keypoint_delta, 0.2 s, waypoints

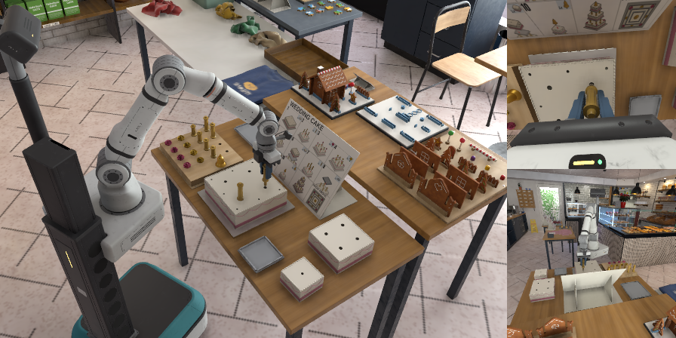R 53 1169 1312, 0 100 -1, 56 -1 -83, 23. Base. Camera 1330, 0 66 75, 100 -1 0

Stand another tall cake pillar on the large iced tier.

R500518500513500481488500519
